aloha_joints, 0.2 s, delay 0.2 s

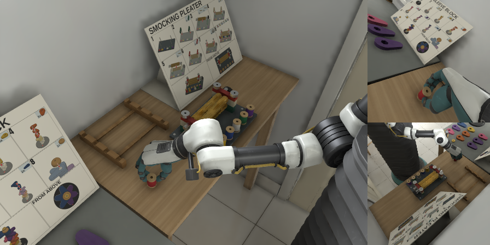R joints 12 1 79 -14 -45 21, 548 -272 36, 17 -4 -98, 95 -26 17, 19, tips 14 28 124, 24 63 126, 6 60 124, -10 40 62, -21 40 56. Torso joints 408. Base. Camera 559 261 789, -12 -69 -71, -99 14 3
[0.211, 0.019, 1.377, -0.248, -0.791, 0.367, 0.20, 0.014, 0.028, 0.124, 0.024, 0.063, 0.126, 0.006, 0.060, 0.124, -0.010, 0.040, 0.062, -0.021, 0.040, 0.056, 0.408, 0.000, 0.000, 0.000]

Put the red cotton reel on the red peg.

[0.204, 0.022, 1.406, -0.239, -0.812, 0.359, 0.04, 0.015, 0.038, 0.122, 0.023, 0.055, 0.124, 0.006, 0.058, 0.123, -0.010, 0.041, 0.057, -0.021, 0.041, 0.052, 0.408, 0.000, 0.000, 0.000]
